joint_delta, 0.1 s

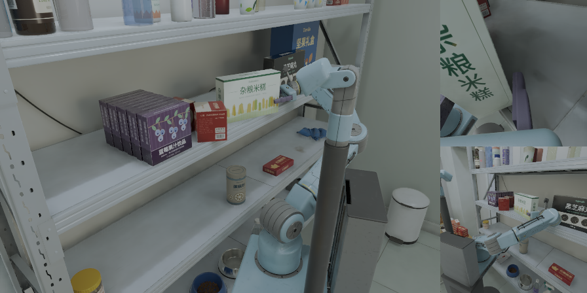R joints -50 -63 -75 73 -139 -101 -39, 190 -451 480, 85 49 -18, 50 -86 4, 72. Torso joints 589. Base. Camera -17 860 869, 28 -86 -43, -95 -31 -2

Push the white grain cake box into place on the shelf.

R517545465500455557455500 B500500500
